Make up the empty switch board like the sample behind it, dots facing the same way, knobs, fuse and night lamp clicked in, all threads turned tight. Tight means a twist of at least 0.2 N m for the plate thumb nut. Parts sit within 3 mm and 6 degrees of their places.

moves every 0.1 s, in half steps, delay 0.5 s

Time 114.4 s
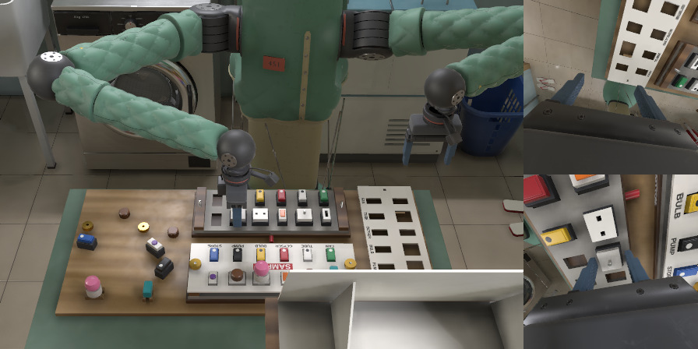C543 R490796534500600500504500400050e376732588 L603767553500600500400500496090e700713634

R400496410498432500500
R403500415498432500500
R414512423498438502500
R424526434498448502500
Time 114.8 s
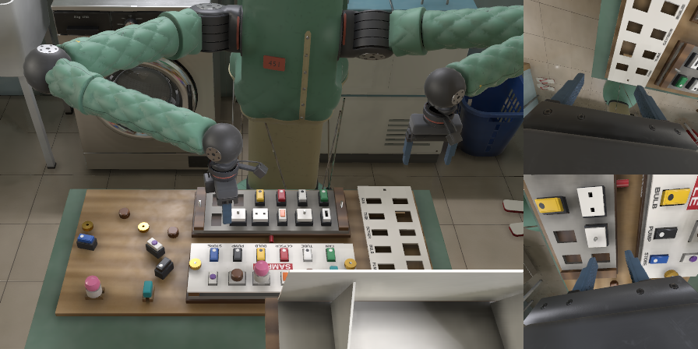C543 R481788526500600500525500403046e372730592 L603766554500600500400500496090e700713634

R446530454500464502500e509518487
R465526470500476500500
R486510489
R494502499
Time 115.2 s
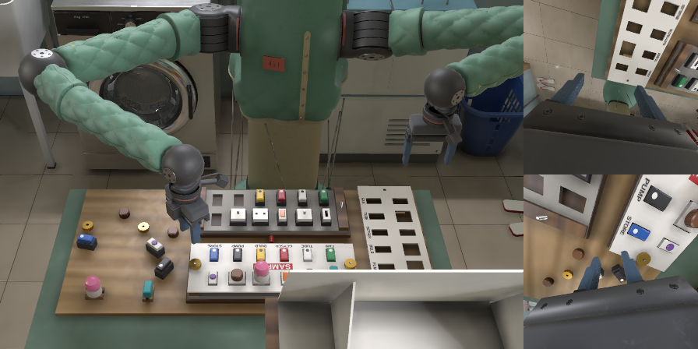C543 R461789507501600500566499425038e368735594 L603766554500600500400500496090e700713634

R500496502498500502500
R500498502
hold
hold
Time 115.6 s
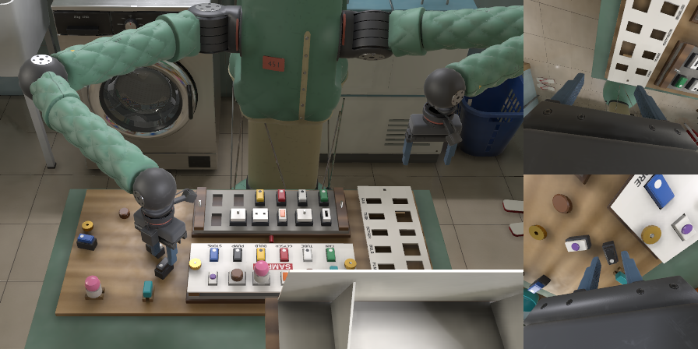C543 R450794497500600500584500445038e368738594 L603766553500600500400500496090e701713634

hold
hold
hold
R500498502
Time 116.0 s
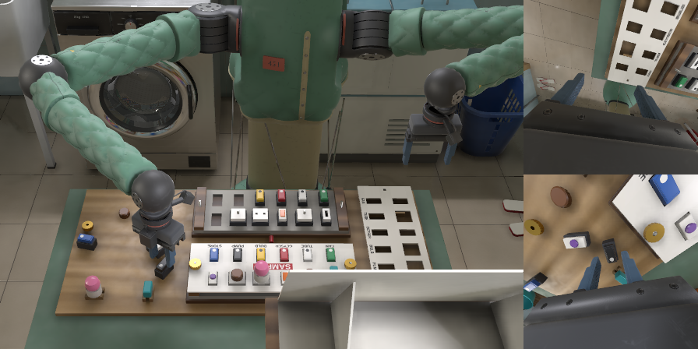C543 R449795496500600500585500448038e368738594 L603766554500600500400500496090e701713634

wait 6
R499506504
R497516504502498500500
R497526504
R500530502
R499526504
R497514504
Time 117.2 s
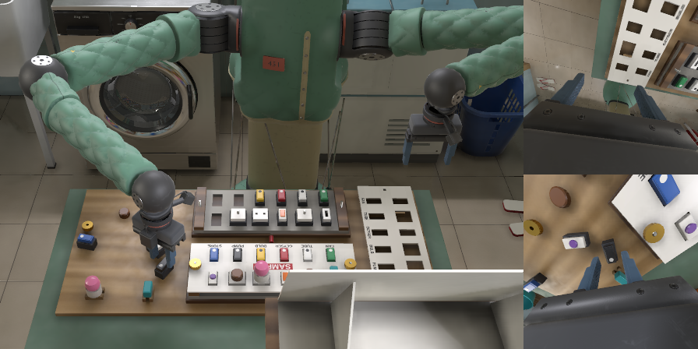C543 R449795496500600500585500448038e368738594 L603766554500600500400500496090e701713634

R498504502
R500500502
R500498502498500500476
hold
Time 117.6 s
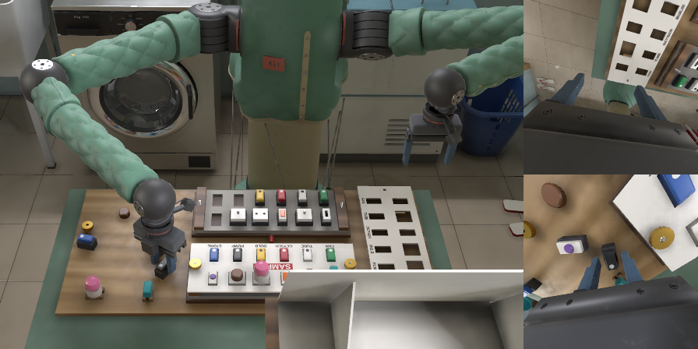C543 R449801496500600501586500449038e368741593 L603767554500600500400500496090e701713634

hold
hold
hold
hold
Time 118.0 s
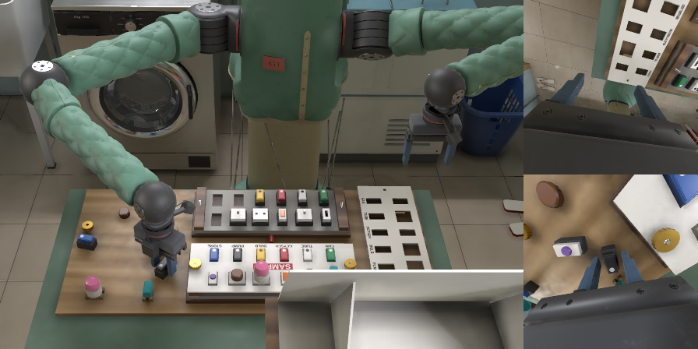C543 R449803496500600501586500449038e368742593 L603766554500600500400500496090e701713634

R498480502
R499458504500502498500
R504428509500510498500
R509416516500520500500e511464496
R520428531500538500500
R530454545502554500500
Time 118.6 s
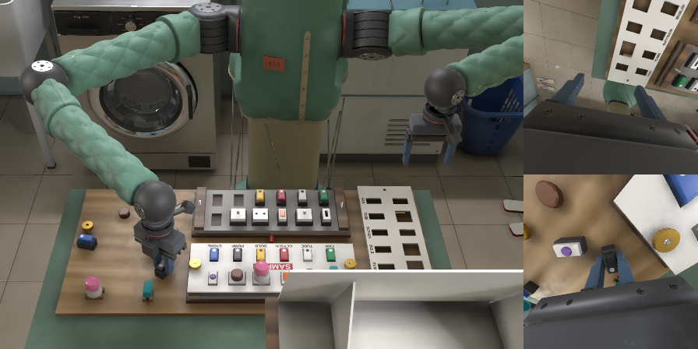C543 R449803496500600500586500448023e367742594 L603766554500600500400500496090e701713634

R538482555502570500500
R543492560502580500500e504488499
R544498564500584500500e504484501
R546498566500586500500
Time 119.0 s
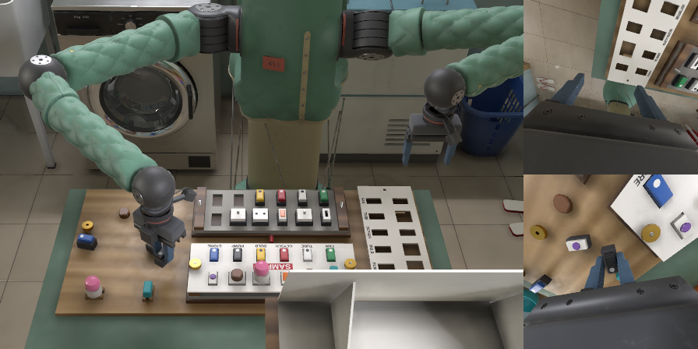C543 R450791497501600500582499443023e367737595 L603766554500600500400500496090e701713634

R547496569500588500500
R546498564502586500500
R544496564502586500500e509486494
R544496564500586500500e511480494
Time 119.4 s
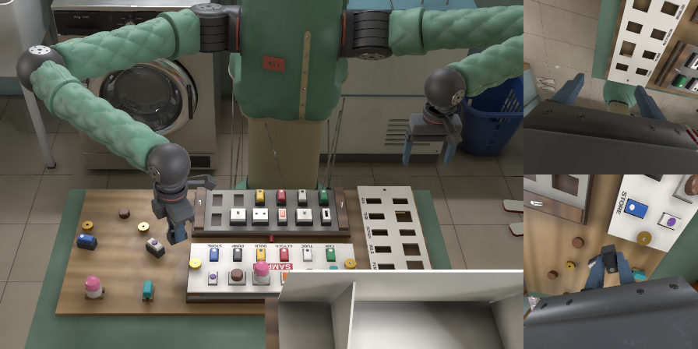C543 R458785508500600500547500412023e367732596 L603767554500600500400500496090e701713634

R546496566500588498500e513478495
R548498567500586498500
R544496564500584500500
R546498564500586500500
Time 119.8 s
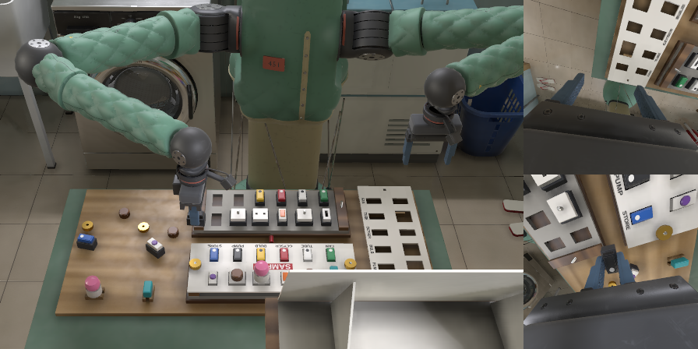C543 R468785521500600500486500401023e367729597 L603766554500600500400500496090e701713634

R543500560502582500500e519480488
R539506557502576500500e521476488
R532524545500560500500
R520540533500542500500
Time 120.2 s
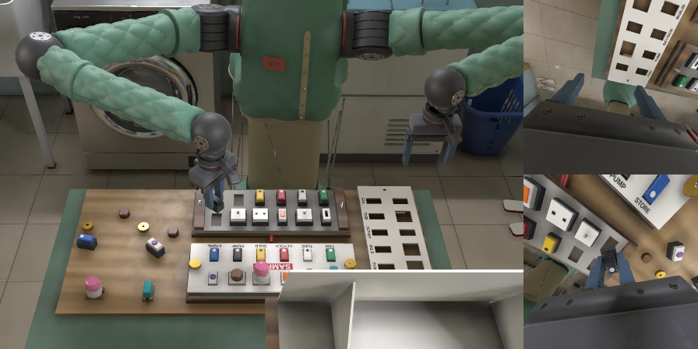C543 R476785533500600500437500422023e368724598 L603767554500600500400500496090e701713634

R509542518500522498500
R503530507500508498500
R499516504
R499504504
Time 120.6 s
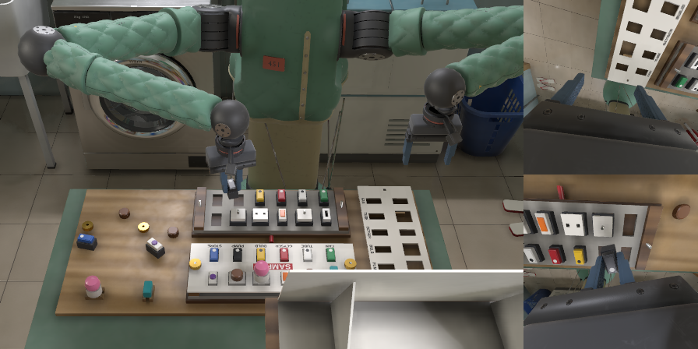C543 R487786547500600501403500477023e371719596 L603766554500600500400500496090e700713634

hold
hold
hold
hold
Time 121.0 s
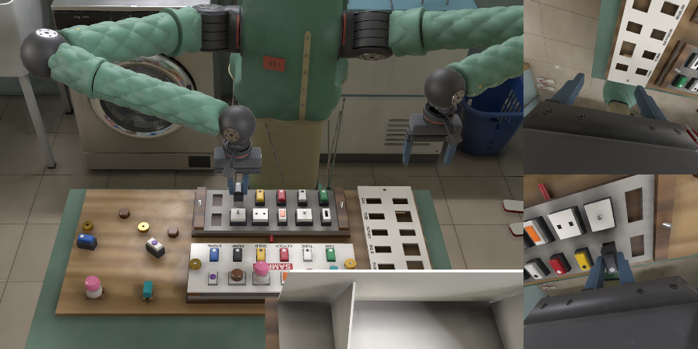C543 R490794551501600501400501497023e372721595 L603766553500600500400500496090e700713634

hold
R498504502
R498510502
R498514502
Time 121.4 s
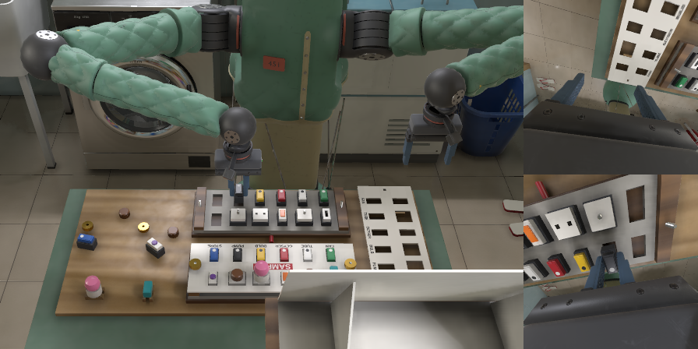C543 R490795551501600501400501496023e372721594 L603766554500600500400500496090e700713634

R498512502
R498512502
R498510502
R498508502
R498504502
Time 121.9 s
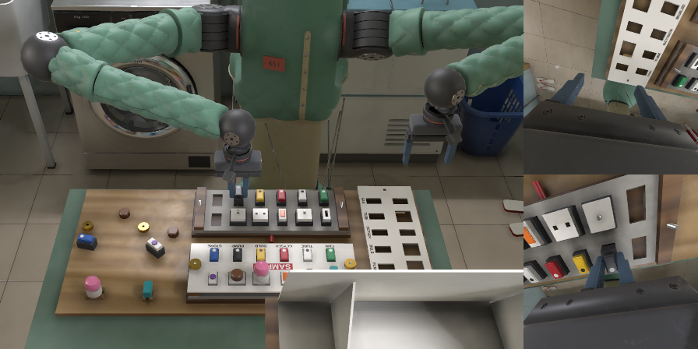C543 R490796551501600501400501496023e372722594 L603766554500600500400500496090e700713634

R498502502
hold
hold
R498500502500500500510
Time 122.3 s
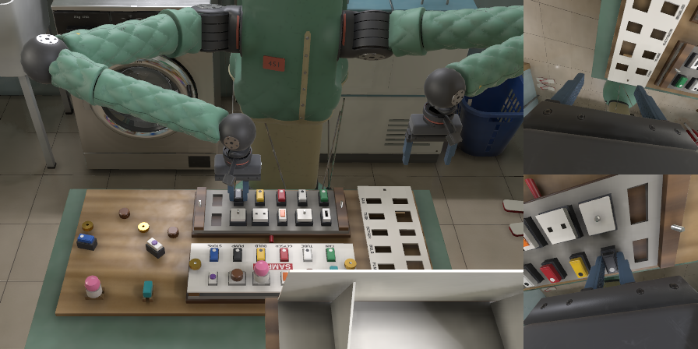C543 R490799551501600501400501496023e372724594 L603766554500600500400500496090e700713634

R498500502500500500509
hold
R500498502
hold
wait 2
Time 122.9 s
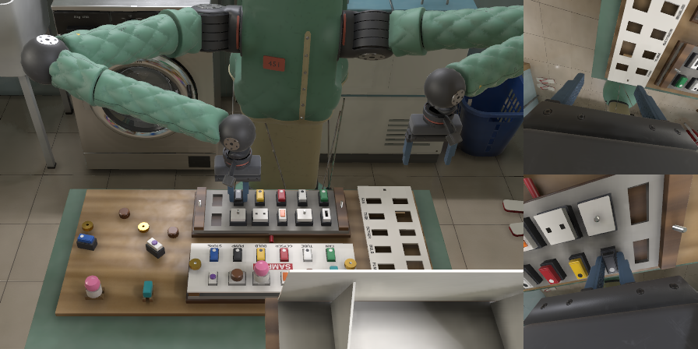C543 R490800551501600501400501497023e372724594 L603766554500600500400500496090e700713634

R498482502
R496466501
R489448496500496500500e498480508
R478442485500490500500e493480513
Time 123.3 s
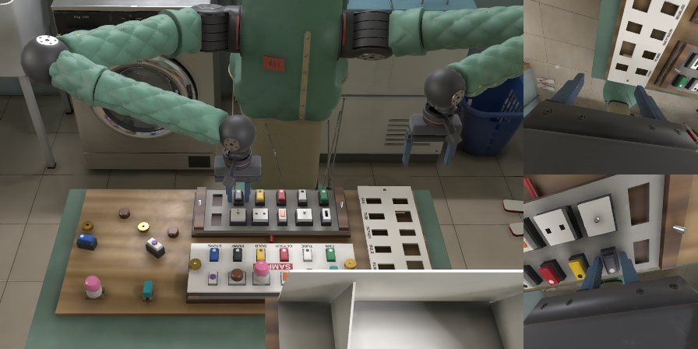C543 R490800551501600501400501497032e372724593 L603767553500600500400500496090e700713634

R459454469498480500500
R438480453500470500500
R419494439500460500500
R408498428500454500506e471526521
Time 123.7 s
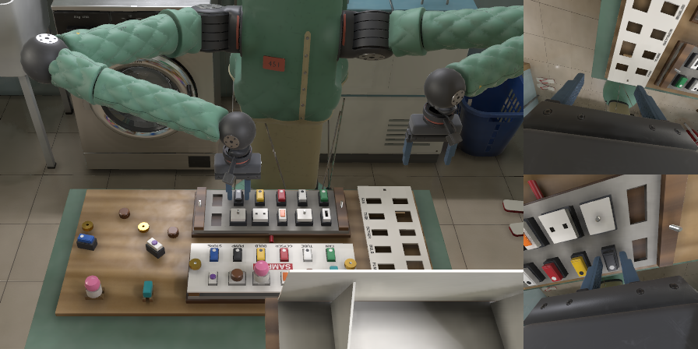C543 R490797551501600501400501497032e372723594 L603766554500600500400500496090e700713634

R403496425498452502500
R405496426498452502500
R405498426498452500500
R403500423498452500500e486522509
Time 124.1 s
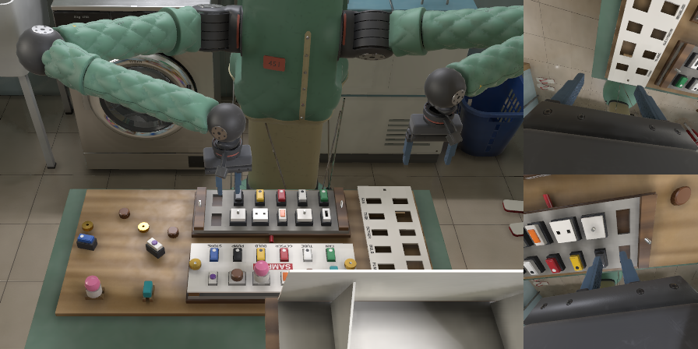C543 R482788545501600500401501483032e368721599 L603766554500600500400500496090e700713634

R417510434498458502500
R431520447498464502500
R450524463498474502500
R470520478500484500500
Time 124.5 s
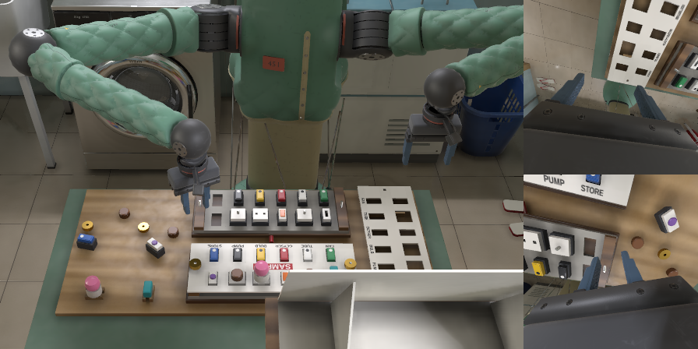C543 R463788529500600500413500451038e361726604 L603766554500600500400500496090e701713634

R487510491
hold
hold
hold
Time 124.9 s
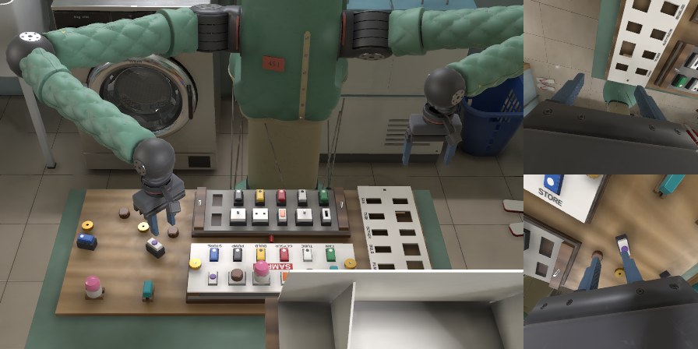C543 R445791515500600500431500427038e358731607 L603766554500600500400500496090e700713634

hold
hold
hold
hold
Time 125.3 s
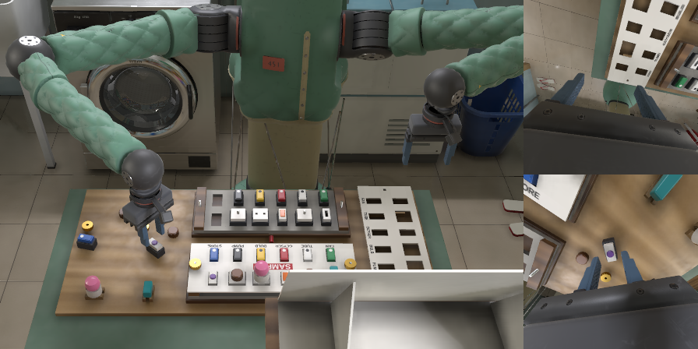C543 R441794512500600500437500422038e357733607 L603766554500600500400500496090e700713634

R500508500498502500500
R502518498498504500500
R500530500
R500536502
R500532502
R500520502
R500508502
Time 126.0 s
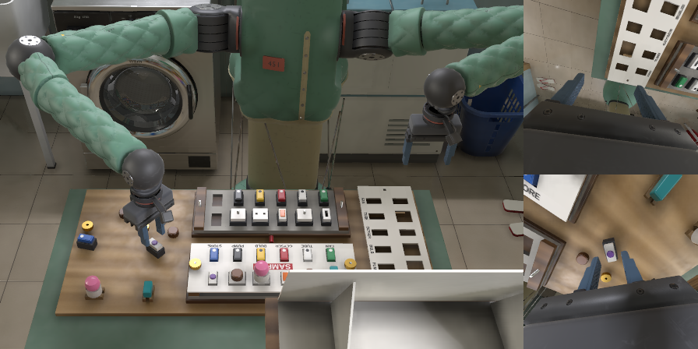C543 R442794511500600500436500423038e357733607 L603766554500600500400500496090e700713634

hold
hold
R500498502500500500476
hold
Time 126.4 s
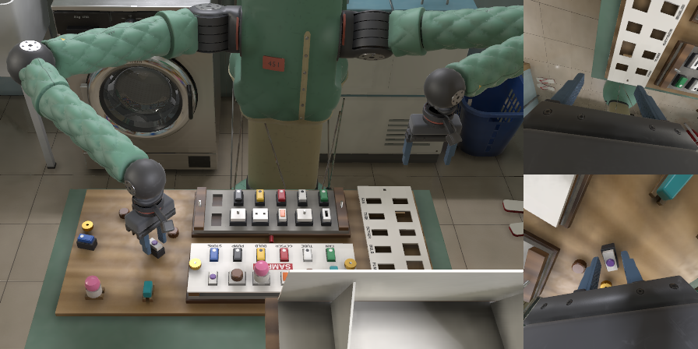C543 R442801511500600500435500424038e357736606 L603766554500600500400500496090e701713634

hold
hold
hold
hold
hold
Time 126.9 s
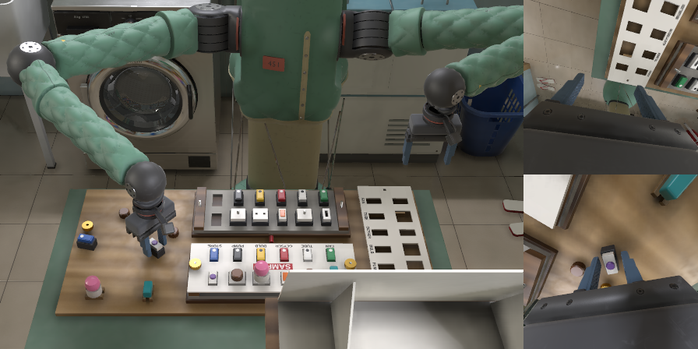C543 R442803511500600499435500424038e357737606 L603766554500600500400500496090e700713634

hold
R499480504e507490493
R499460504
R509432508500506500500
R521418517500516500500
R545428530500530500500
R565452544500544500500e524470480
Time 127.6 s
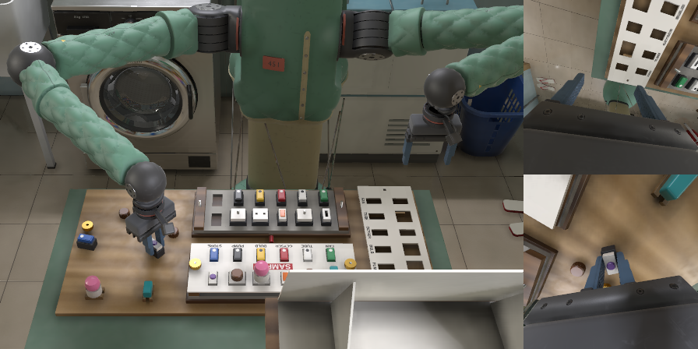C543 R442803511500600499435500424023e357737606 L603766554500600500400500496090e700713634

R587476556500558500500e529470475
R599490565500568500500e533476470
R599502567502568498500e538480465
R588510561502562498500
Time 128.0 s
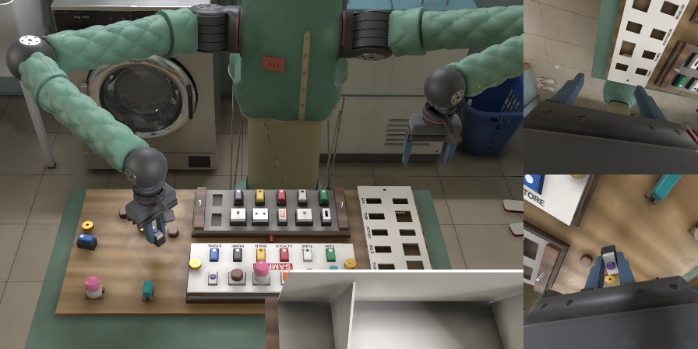C543 R444791513500600500431500427023e358731606 L603766554500600500400500496090e701713634

R568526546500548498500
R545542532500534498500
R521542518500518498500
R507530507500508500500
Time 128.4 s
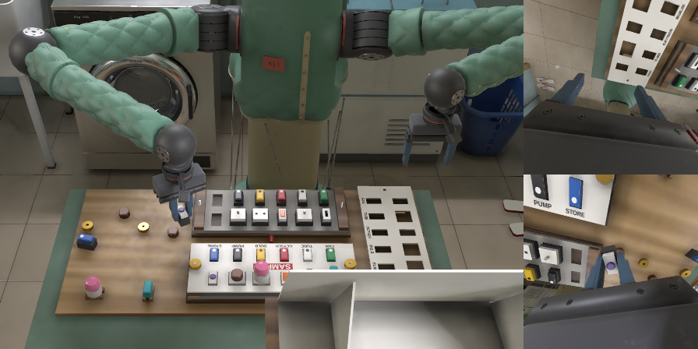C543 R461785523499600499409499459023e362725603 L603766554500600500400500496090e700713634

R500514502
hold
R499498504
hold
